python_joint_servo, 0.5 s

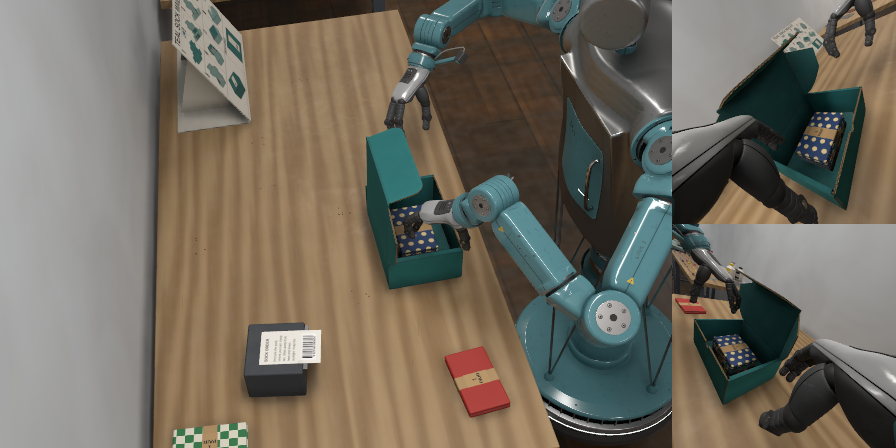R joints 47 70 -37 127 79 -52 25, 457 -205 929, -5 36 -93, 88 46 13, 57, tips 15 10 125, 21 83 125, 4 83 125. L joints 55 43 -41 124 58 -79 29, 478 121 914, -5 -16 -99, -83 56 -4, 94, tips 15 8 124, 21 -102 126, 4 -101 125. Torso joints 234. Base. Camera 781 1240 2119, -6 -70 -71, -99 16 -7
right.servo_j([0.818, 1.227, -0.641, 2.217, 1.374, -0.904, 0.443])
right.gripper.move(0.057)
right.move_thumb(0.015, 0.010, 0.125)
right.move_index(0.021, 0.083, 0.125)
right.move_middle(0.004, 0.083, 0.125)
left.servo_j([0.968, 0.745, -0.721, 2.162, 1.013, -1.371, 0.508])
left.gripper.move(0.094)
left.move_thumb(0.015, 0.008, 0.124)
left.move_index(0.021, -0.102, 0.126)
left.move_middle(0.004, -0.101, 0.125)
torso.move(0.234)
base.move(0.000, 0.000, 0.000)

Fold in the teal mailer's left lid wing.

right.servo_j([1.093, 0.686, -0.935, 2.231, 0.886, -1.337, 0.490])
right.move_thumb(0.016, 0.010, 0.125)
right.move_index(0.021, 0.083, 0.126)
right.move_middle(0.005, 0.083, 0.126)
left.servo_j([0.867, 0.932, -0.506, 1.906, 1.353, -1.201, 0.415])
left.move_thumb(0.015, 0.007, 0.124)
left.move_index(0.021, -0.101, 0.125)
